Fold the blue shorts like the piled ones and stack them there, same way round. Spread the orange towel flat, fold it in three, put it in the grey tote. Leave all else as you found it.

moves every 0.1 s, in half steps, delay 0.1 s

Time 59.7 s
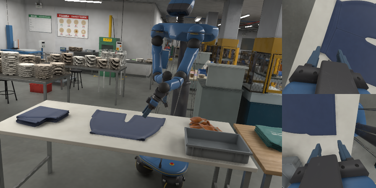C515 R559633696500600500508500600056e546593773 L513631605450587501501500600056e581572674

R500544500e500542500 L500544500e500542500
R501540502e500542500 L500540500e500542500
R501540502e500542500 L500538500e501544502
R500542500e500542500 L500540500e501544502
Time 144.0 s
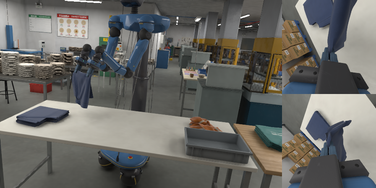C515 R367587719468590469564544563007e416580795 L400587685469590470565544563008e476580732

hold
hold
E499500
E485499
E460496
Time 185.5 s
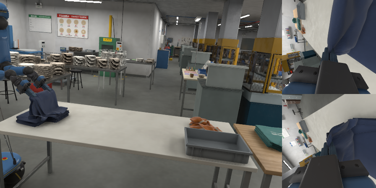C515 R318621632578561485440579511007e193587630 L326621678577562485440579512008e212587729

R490516480 L488518482
R486522484 L487522486
R486524491 L486524491
R485524495 L485522497
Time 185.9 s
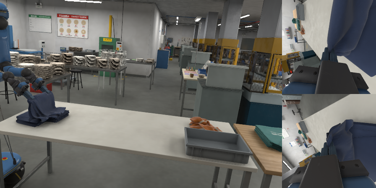C515 R315626628577562486439579511007e190587630 L324626674577562485440579512008e212587728

R484522499 L484520501
R482520502 L482522504
R480518502500500498500 L480522502500502498500
R478520503 L478520503
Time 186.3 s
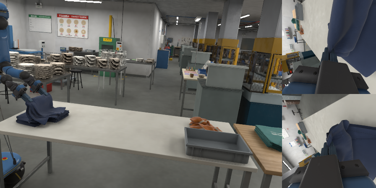C515 R312630628578561486440579511007e187587629 L320630675578561485440579512008e210587729

R478520503 L478518505500500498500
R480520502500500498500 L478520505
R480522502 L480520502
R480520504 L480520504500500498500
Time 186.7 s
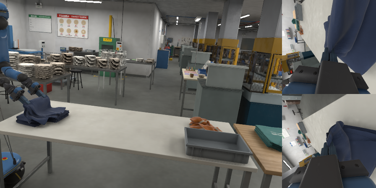C515 R307635629578561485440580511007e183588629 L316635675578561485441580512008e207587732

R480520504500500498500 L481522506
R480520504 L481520506
R481520506 L483518506500500498500
R481520508 L481520508
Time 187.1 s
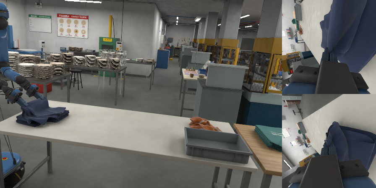C515 R303639630579560485441580511007e179588629 L312639676579560485441580512008e204588733

R481522508500500498500 L482522510500500498500
R482520510 L484520510
R484518510 L484518510
R486518511 L484518514500500498500
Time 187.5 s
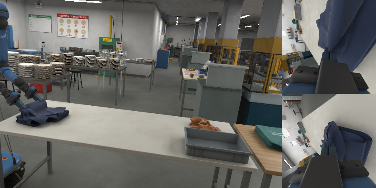C515 R299644632579559485442581511007e176588628 L308644678579559484442581512008e202588735

R484520514500500498500 L485518515
R485518517 L487518517
R486518519 L486518519500498498500
R488518519 L486516521
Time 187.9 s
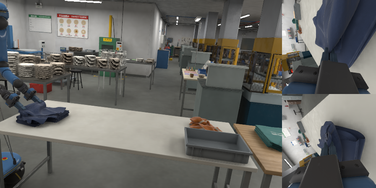C515 R296648635580558485443581511007e175587628 L304648681580558484443581511008e199587738

R488516519500500498500 L486516521
R486516519 L486518519
R483516518 L485518517500500498500
R484514514 L485514515
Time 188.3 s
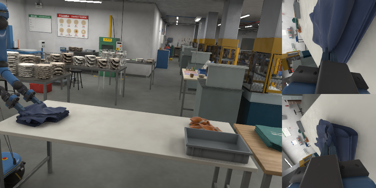C515 R292652639580558485443582510007e175587627 L301652685580558485443582511008e196587740

R486514513 L486512513500500500500
R488510511 L488510513
R491508508 L490508510
R495506505 L493504508
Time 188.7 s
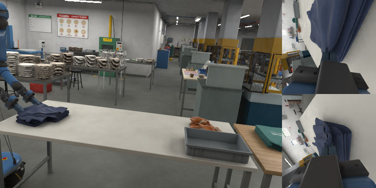C515 R290655642580558485443582510007e174587626 L298655688580557484444582511008e194587741

R497504503 L497502505
L498502502
hold
hold
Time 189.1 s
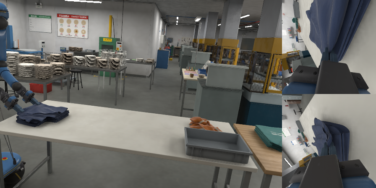C515 R289655642580558485443582510007e174587626 L298655689580557484444582511008e194587742

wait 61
R500500500500500500517 L500500502500500500516
hold
hold
hold
L500498500
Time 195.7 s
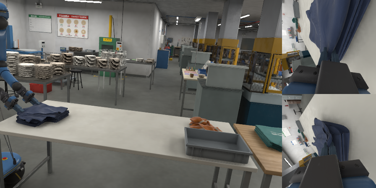C515 R289655642580558485443582510007e174587626 L298656689580557484444582511023e193587742

hold
hold
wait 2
R498500500 L498500500
R496500501 L496500501500500502500
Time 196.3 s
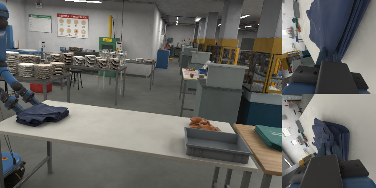C515 R289655642580558485443582511024e174587626 L298655689580557484444582511024e193587742

R492498502501500504500 L492498502501500504500
R487498505501500506500 L488498501501500506500
R483496506501500506500 L484496501501498506500
R478494505502502508500 L478494505502498508500
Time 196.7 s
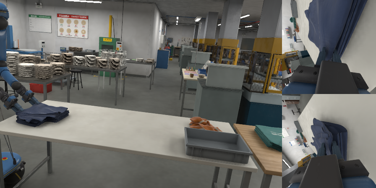C515 R287655643579560485441580511024e172587626 L296655689578560485441580511024e193587743

R477492505502502510500 L474492503502500510500
R473492506502500512500 L472490504502500512500
R474488503503500514500 L475488505503500514500
R478484503503500514532 L478484505503500514532
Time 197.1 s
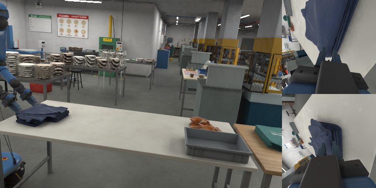C515 R280653644572568486434574513024e168587624 L289653690572568487434574513024e189586746

R482480500503500516500 L485480507503500516500
R487474497504500520500 L492474510504500520500
R490466492505500522500 L496466511503500522500
R491462488503500522500 L497462515503500524500
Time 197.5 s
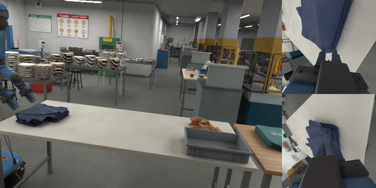C515 R277648643564576488425565515035e167586624 L287648692564576488425565514029e188585746

R492458483503500522500 L496458517505500523500
R492456483505500523500 L496456519505500522500
R490456482505500523500 L498456521505500522500
R489458478505500522500 L499458523505498522500
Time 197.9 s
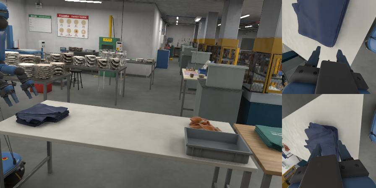C515 R275638639548587491414549517056e169587626 L286638697548587491414548517056e189586743

R491458475505500522500 L500458527505498522500
R490458473503500522500 L502458528505500522500
R490458471503500522500 L502458530505500522500
R490460471505500522500 L502460530505500522500
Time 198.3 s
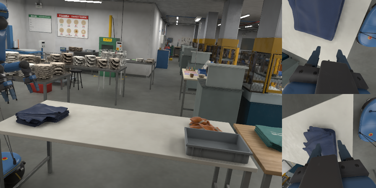C515 R273629634535594494408535517056e173587628 L286629702535594493408535517056e193587739

R492464473504500518500 L502464528504500518500
R493472477501502514500 L503470524503500514500
R494480483500502510500 L502480518502500512500
R498486488501500506500 L500488510
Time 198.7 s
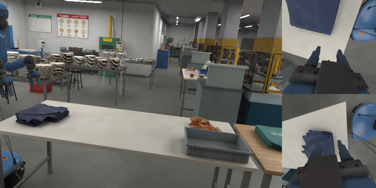C515 R271622629523597496405523519056e180588629 L287622708522597495404523518056e200588735

R499494494501500504500 L499494504
hold
hold
L500500500500500502500
